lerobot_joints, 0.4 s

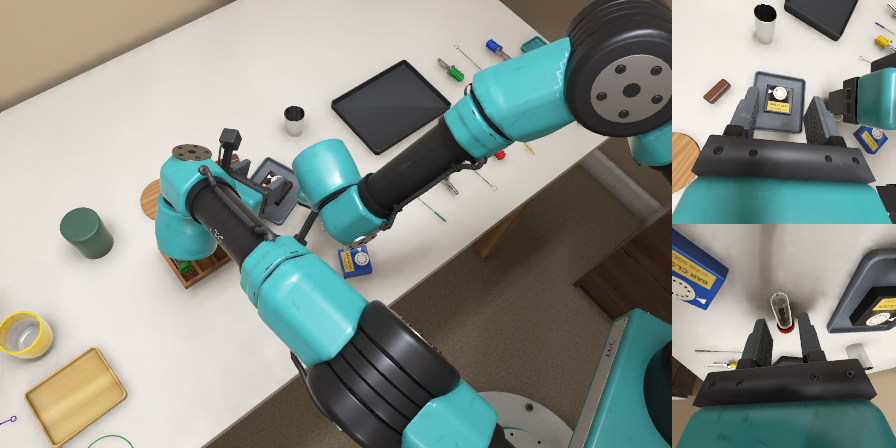R joints -14 54 99 -50 45 136, 673 -127 40, 4 -23 -97, 99 17 0, 34. L joints -12 72 47 43 61 82, 791 -84 92, -1 -84 -54, -100 0 2, 57. Camera 481 272 872, 18 -41 -90, -86 -51 5
{"right_j1.pos": -14.2, "right_j2.pos": 54.2, "right_j3.pos": 99.4, "right_j4.pos": -50.3, "right_j5.pos": 45.2, "right_j6.pos": 136.2, "right_grip.pos": 36, "left_j1.pos": -12.3, "left_j2.pos": 72.1, "left_j3.pos": 46.5, "left_j4.pos": 42.6, "left_j5.pos": 60.9, "left_j6.pos": 81.7, "left_grip.pos": 60}

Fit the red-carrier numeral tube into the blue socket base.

{"right_j1.pos": -13.4, "right_j2.pos": 56.0, "right_j3.pos": 99.5, "right_j4.pos": -52.5, "right_j5.pos": 43.6, "right_j6.pos": 138.2, "right_grip.pos": 36, "left_j1.pos": -12.3, "left_j2.pos": 72.2, "left_j3.pos": 46.5, "left_j4.pos": 42.6, "left_j5.pos": 60.9, "left_j6.pos": 81.7, "left_grip.pos": 60}
